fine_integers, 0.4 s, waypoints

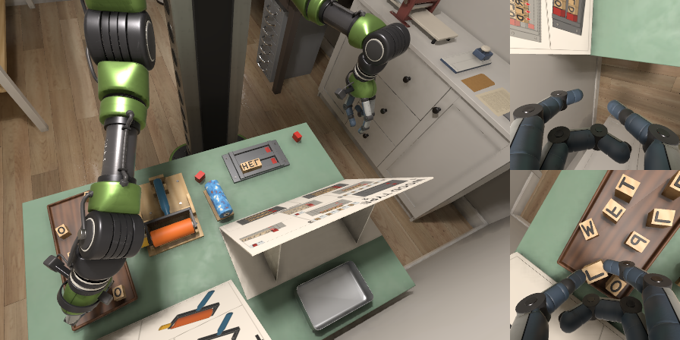R 552 -478 62, -10 -23 -97, -67 74 -11, 0, tips 0 -19 145, 12 18 146, -12 -22 98. L 390 281 147, 48 7 -88, -88 2 -48, 8, tips 0 24 146, 12 -23 147, -12 21 97. Base. Camera 726 -272 719, -44 30 -85, 40 91 12
55158,-47828,6159,10435,-27664,2679,33,0,-1924,14549,1151,1804,14628,-1152,-2164,9763,38975,28126,14662,-19150,19144,-4120,804,0,2430,14576,1152,-2315,14689,-1151,2147,9727,0,0,0

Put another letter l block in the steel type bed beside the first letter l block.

51826,-39720,9656,4978,-32281,4217,5,0,-1502,14415,1152,1138,14437,-1151,-2155,9788,38946,28170,14663,-19146,19142,-4123,739,0,2479,14568,1152,-2316,14661,-1152,2132,9727,-2,-4,1
